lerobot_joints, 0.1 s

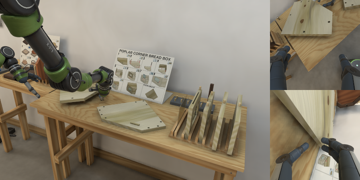R joints 20 25 55 14 -67 -48, 718 -343 39, 79 34 -51, 47 20 86, 33, tips 0 -25 146, 12 24 146, -12 24 146. L joints -12 18 83 40 -105 23, 597 -10 115, 43 -47 -77, -90 -34 -29, 126, tips 0 75 145, 12 -74 147, -12 -74 147. Torso joints 763. Base. Camera -578 -575 654, 91 0 -42, 1 -100 2
{"right_j1.pos": 20.4, "right_j2.pos": 25.3, "right_j3.pos": 55.1, "right_j4.pos": 14.2, "right_j5.pos": -66.8, "right_j6.pos": -47.7, "right_grip.pos": 26, "right_thumb_x.pos": 0.0, "right_thumb_y.pos": -25.2, "right_thumb_z.pos": 145.6, "right_index_x.pos": 11.5, "right_index_y.pos": 24.5, "right_index_z.pos": 146.2, "right_middle_x.pos": -11.5, "right_middle_y.pos": 24.5, "right_middle_z.pos": 146.2, "left_j1.pos": -11.8, "left_j2.pos": 17.5, "left_j3.pos": 82.6, "left_j4.pos": 39.5, "left_j5.pos": -105.0, "left_j6.pos": 23.2, "left_grip.pos": 100, "left_thumb_x.pos": 0.0, "left_thumb_y.pos": 75.2, "left_thumb_z.pos": 145.4, "left_index_x.pos": 11.5, "left_index_y.pos": -74.1, "left_index_z.pos": 146.5, "left_middle_x.pos": -11.5, "left_middle_y.pos": -74.1, "left_middle_z.pos": 146.5, "t1.pos": 762.9, "forward.pos": 0.0, "left.pos": 0.0, "turn_left.pos": 0.0}

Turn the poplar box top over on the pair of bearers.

{"right_j1.pos": 17.4, "right_j2.pos": 26.5, "right_j3.pos": 51.9, "right_j4.pos": 13.7, "right_j5.pos": -64.2, "right_j6.pos": -45.0, "right_grip.pos": 26, "right_thumb_x.pos": 0.0, "right_thumb_y.pos": -25.5, "right_thumb_z.pos": 145.6, "right_index_x.pos": 11.5, "right_index_y.pos": 24.9, "right_index_z.pos": 146.2, "right_middle_x.pos": -11.5, "right_middle_y.pos": 24.9, "right_middle_z.pos": 146.2, "left_j1.pos": -11.8, "left_j2.pos": 17.5, "left_j3.pos": 82.6, "left_j4.pos": 39.5, "left_j5.pos": -105.0, "left_j6.pos": 23.2, "left_grip.pos": 100, "left_thumb_x.pos": 0.0, "left_thumb_y.pos": 75.2, "left_thumb_z.pos": 145.4, "left_index_x.pos": 11.5, "left_index_y.pos": -74.1, "left_index_z.pos": 146.5, "left_middle_x.pos": -11.5, "left_middle_y.pos": -74.1, "left_middle_z.pos": 146.5, "t1.pos": 762.9, "forward.pos": 0.0, "left.pos": 0.0, "turn_left.pos": 0.0}
